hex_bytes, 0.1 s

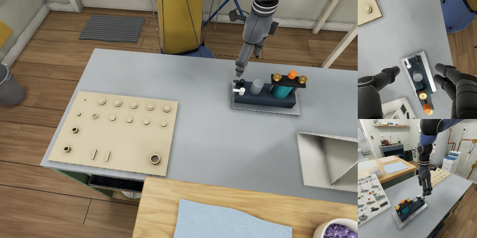R 214 518 510, 3 100 2, 51 -4 86, 85, tips 0 -55 177, 15 53 178, -15 53 178. Base. Camera 704, -2 88 48, 100 2 0

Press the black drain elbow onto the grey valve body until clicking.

8257F178E80D80874968F800800800800800800800800800800800800
